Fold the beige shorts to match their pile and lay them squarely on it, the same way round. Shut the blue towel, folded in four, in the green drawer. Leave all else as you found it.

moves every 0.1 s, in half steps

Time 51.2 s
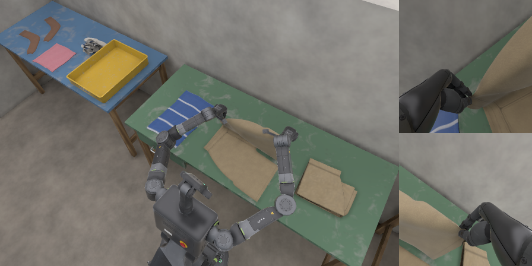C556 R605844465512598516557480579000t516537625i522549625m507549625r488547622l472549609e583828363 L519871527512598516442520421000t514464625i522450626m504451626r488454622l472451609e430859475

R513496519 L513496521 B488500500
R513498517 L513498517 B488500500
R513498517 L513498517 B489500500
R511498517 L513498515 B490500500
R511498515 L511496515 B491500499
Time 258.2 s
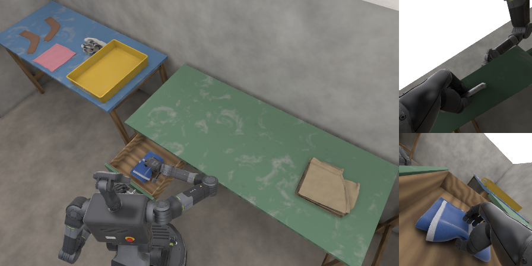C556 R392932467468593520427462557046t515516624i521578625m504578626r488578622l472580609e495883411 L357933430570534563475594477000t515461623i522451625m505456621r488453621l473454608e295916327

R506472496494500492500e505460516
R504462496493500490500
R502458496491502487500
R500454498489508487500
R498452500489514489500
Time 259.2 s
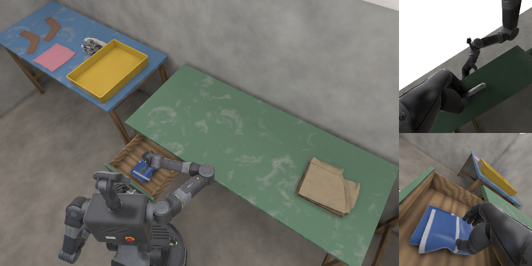C556 R392912467488599509437485576046t515517624i521577625m504578626r488578622l473580609e490868422 L357933430570534563475594477000t515461623i522451625m505456621r488453621l473454608e295916327

R488466507490524493500
R490470507492524494500
R490476507492524494500 Lt503468484i497521489l501503499
R490478507492522496500
R492482506492520496500
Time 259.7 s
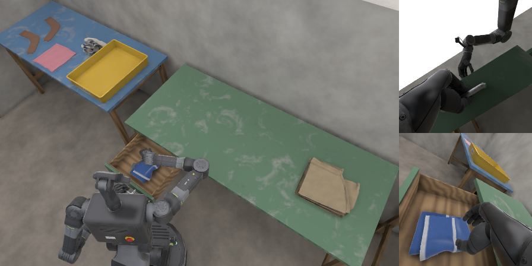C556 R390905469494600504454494588046t515517624i521577625m504578626r488578622l473580609e483864429 L357933430570534563475594477000t515461623i521452625m505456621r488453621l473454608e295915327

R494484506494514496500
R496488504496510498500
R496492502
hold
hold
hold
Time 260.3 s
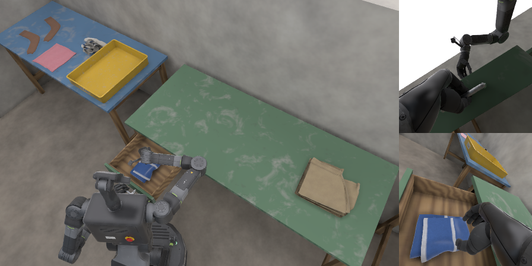C556 R389903469495600502459496591046t515517624i521577625m504578626r488578622l473580609e479862432 L357933430570534563475594477000t515461623i521452625m505456621r488453621l473454608e295915328

R514490499502502500500t500494500i500505500m500505500r500506500l500506500
R530478498504506500500t500488500i500511500m500511500r500512500l500508500
R544468494506508502500t500484500i500516500m500516500r500516500l500511499
R548466493506508502500t500482500i500517500m500518500r500516500l500511497 L500498502
R554462493506510502500t500482499i500517499m500518500r500516500l500513495 L507498510
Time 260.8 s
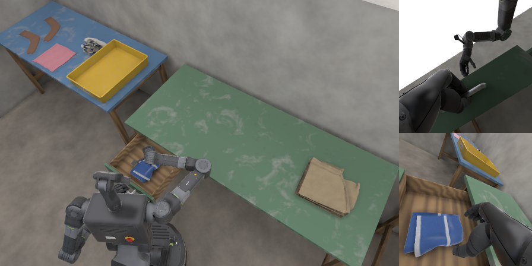C556 R397897468494600506464492593084t515497624i521597626m504597626r488596622l472594607e486860428 L357933431570534563475594477000t515461623i521452625m505456621r488453621l473454608e295915328

R558460493506510502500t500486498i500513498m500514499r500511499e548476462 L517498523i497520490
R560460493508510502500r500509499l500506497e548474456 L524496533l499501499e515524527
R565460491508510502500l500506497 L528496538
R567462491506510502500l499505497 L530496542m500503498
R567468491504510502500l499505497 L532496544t502466482i496523488l499497502
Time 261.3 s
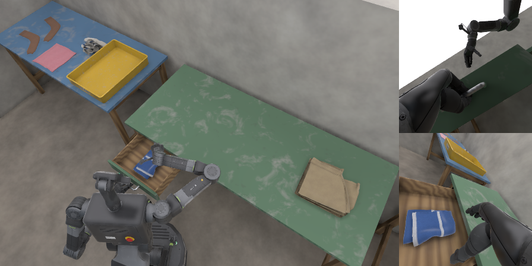C556 R413888467493599512472486595096t515487622i521605624m504607625r488608621l472603603e498855417 L363933439570534563475594477000t515459623i522452625m505456621r488453621l474455607e298921334

R569474492504508500500 L534496546
R571478490504508500500 L536496548
R573478490504508500500 L536496548
R573480490504508500500 L536496548
R571482490504508500500 L534496546
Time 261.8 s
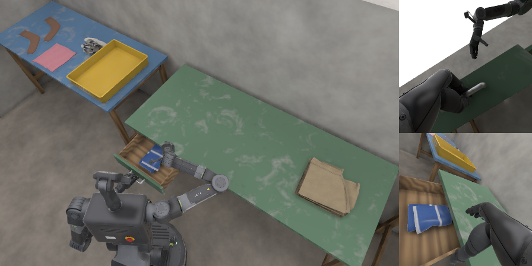C556 R430882465493598517479482596096t515487622i521605624m504607625r488608621l472603603e508853401 L371933450570534563475594477000t515459623i521452625m505456621r488453621l473452609e301927345

R569482490504506500500 L534496546
R563484491504506500500 L534496546
R555486491504506500500 L536496548
R544488492 L536496548
R534490494502504500500 L534496548
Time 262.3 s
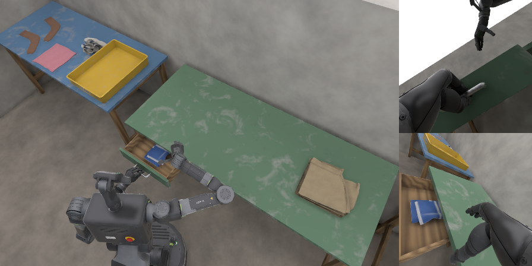C556 R444879463494598520484479596096t515487622i521605624m504607625r488608621l472604603e514852385 L380933462570534563475594477000t515459623i521452625m505456621r488453621l473452609e306931357

R520494497 L534496546
L534496546
R500500500 L534496546
L536496548
L536496548
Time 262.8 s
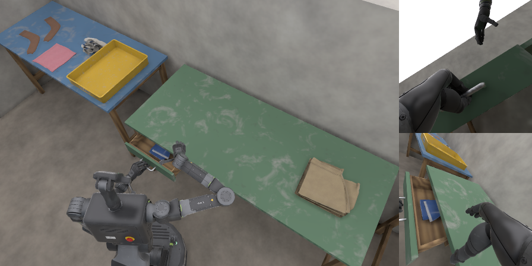C556 R446878462494598520485479597096t515487622i521605624m504607625r488608621l472604602e515852382 L388933473570534563475594477000t515459623i521452625m505456621r488453621l473452609e312933369

L534496546
L534496546
L534496546e536500546
L534496544
L530496542
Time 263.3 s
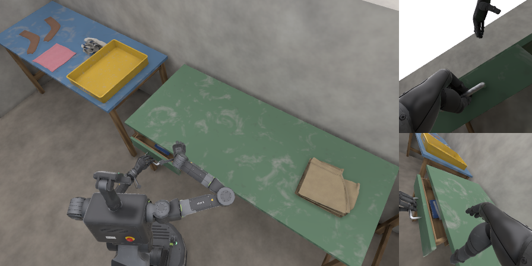C556 R446879463494598520485479597096t515487622i521605624m504607625r488608621l472604602e515852382 L396933484570534563475594477000t515459623i521452625m505456621r488453621l473452609e321933381

L528496538
L526496533
L523496529
L519496523
L511496515
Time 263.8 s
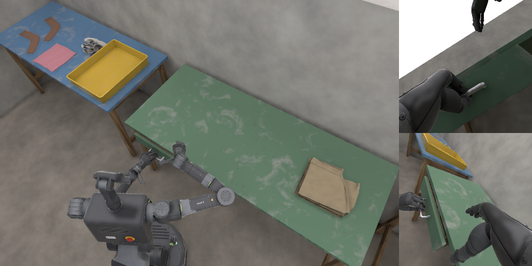C556 R446879463494598520485479597096t515487622i521605624m504607625r488608621l472604602e515852382 L401933492570534563475594477000t515459623i521452625m505456621r488453621l473452609e326932389

Lt503467482
hold
hold
hold
hold
R498498498
hold
hold
hold
R498498498
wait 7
Li496523487
hold
hold
hold
Li496522488
hold
hold
hold
Li496523487
hold
hold
Lt504467482
hold
hold
L502496500
L504496502
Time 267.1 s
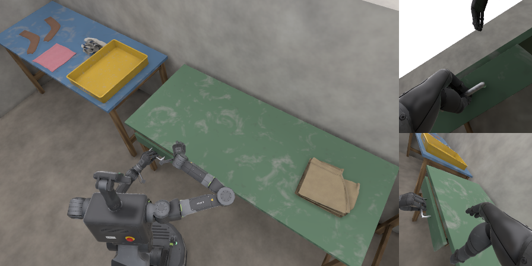C556 R446879462494598520485479597096t515487622i521605624m504607625r488608621l472604602e515852382 L402933492570534563475594477000t515459623i522452625m505456621r488453621l473452609e327931390

L506496506
L508496508
L509496511
L509496513
L509496511
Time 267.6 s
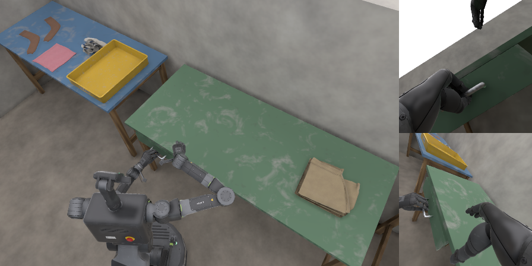C556 R446879462494598520485479597096t515487622i521605624m504607625r488608621l472604602e515852382 L403933495570534563475594477000t515459623i522452625m505456621r488453621l473452609e329930393

L508496508
L506496506e495496514
L504496504e491496514
L502496502e491498510
hold
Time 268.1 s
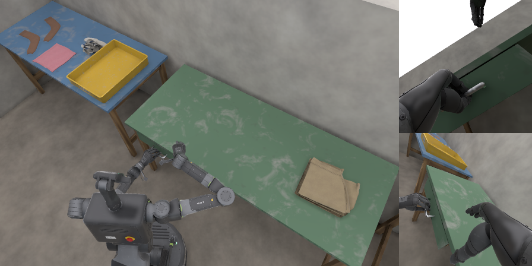C556 R446878462494598520485479597096t515487622i521605624m504607625r488608621l472604602e515852382 L405933497570534563475594477000t515459623i522452625m505456621r488453621l473452609e329930395

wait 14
Li496523487
hold
hold
hold
hold
hold
hold
hold
hold
hold
Lt505467482
hold
Lt502479491i498514493m500502499
Lt500496499i500503499m500501500
L500496498t500501500i500499500m500499500r500499500l500499500
L498496498t500501500i501499500m500498500r500498500l500498500
L496498496t500500499i500497500m500497500r500497500l500497500
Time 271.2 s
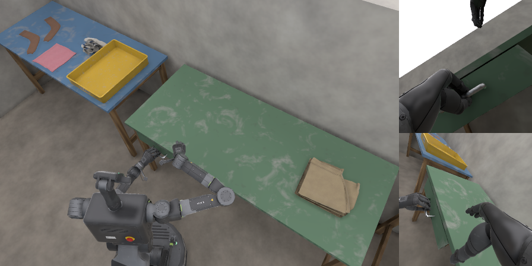C556 R446879462494598520485479597096t515487622i521605624m504607625r488608621l472604602e515852382 L405932497570534563475594477000t515463624i521451625m505455621r488452621l473451609e329930395

Lt500500499m500496501r500497500l500497500
L496502496t500506500i500488501m500488502r500489500l499491501
L496502496t500514500i500483501m500486502r500484501l499482501
L494502496t500522500i500483500m500483502r500482500l499481500
Lt500520500i500481499m499482502r500483500l499480500
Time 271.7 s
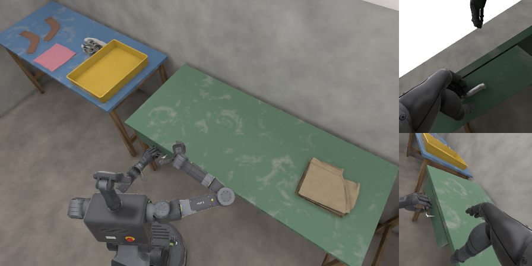C556 R446879462494598520485479597096t515487622i521605624m504607625r488608621l472604602e515852382 L404933496570534563474594477024t515476624i522435626m505440623r488436622l472434610e328930395

L496500496t500518501i500481500m499481502r500482500l499480500
Lt500516501i500480500m499479502r500479500l500482499
L496500496t500517500i499481500m500479501r500482501l501484497
Lt500517499i499482500m500477500r500484500l501486495
L498498498t500514498i500486499m500477499r500476499l501487495
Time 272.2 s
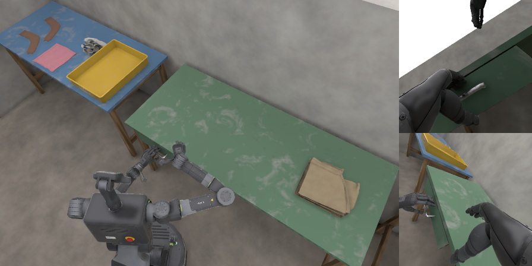C556 R446879462494598520485479597096t515487622i521605624m504607625r488608621l472604602e515852382 L403933495569534563474594477087t515507624i521401626m504408626r488410622l472404607e327930393

L500496500m500478499r500475498l500489495
L498494498i500495498m500480498r499477496
L490488493i500496499m500485498r499481495
L481484485m499489498r499492497
L469484474m499499500r500504501
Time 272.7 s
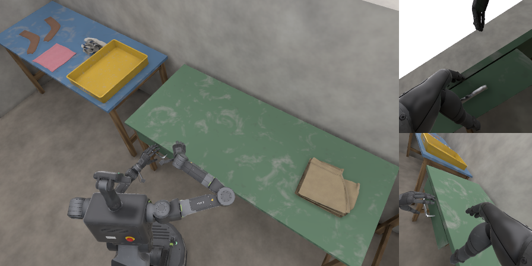C556 R446879462494598520485479597096t515487622i521605624m504607625r488608621l472604602e515852382 L401931492569534563475594477096t515512623i521394624m504384624r487384619l472397603e325931391

L464482466m500507501r500509503
L460480464m500509501
L460476464m500506501r500504501
L458472464
L458470462r500501500
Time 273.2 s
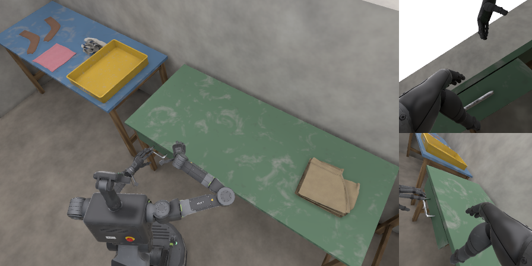C556 R446879462494598520485479597096t515487622i521605624m504607625r488608621l472604602e515852382 L391926484569535563474594477096t515512623i521394624m504393625r488393621l472397603e313932384

L460468462
L462468464
L462470466
L464470468
L466472470
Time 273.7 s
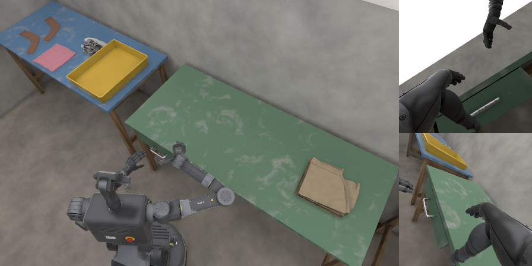C556 R446878462494598520485479597096t515487622i521605624m504607625r488608621l472604602e515852382 L382918475569535563474594477096t515512623i521394624m504393625r488393621l472397603e300930377

L471476474
L475482481
L483486485
hold
hold
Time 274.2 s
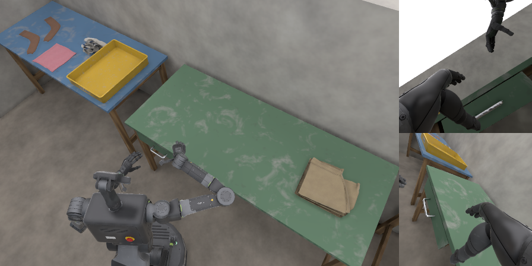C556 R446878462494598520485479597096t515487622i521605624m504607625r488608621l472604602e515852382 L377915471569535563474594477096t515512623i521394624m504393625r488393621l472397603e294928373

hold
hold
hold
hold
L498500502
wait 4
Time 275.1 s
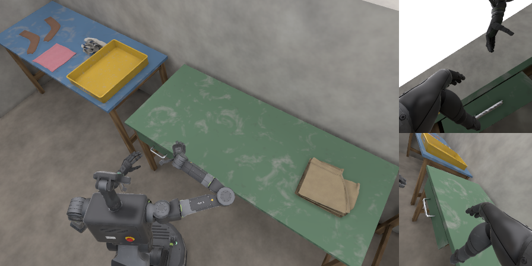C556 R446878462494598520485479597096t515487622i521605624m504607625r488608621l472604602e515852382 L377915471570534563474594477096t515512623i521394624m504393625r488393621l472397603e294928373

L500500498
hold
hold
hold
hold
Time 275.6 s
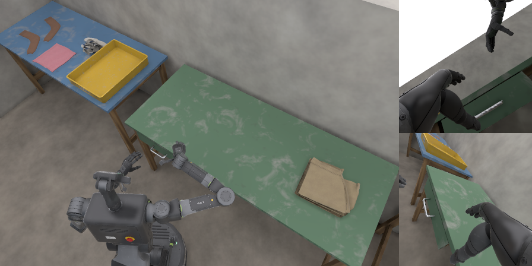C556 R446878462494598520485479597096t515487622i521605624m504607625r488608621l472604602e515852382 L377915471569534563474594477096t515512623i521394624m504393625r488393621l472397603e294928373

done
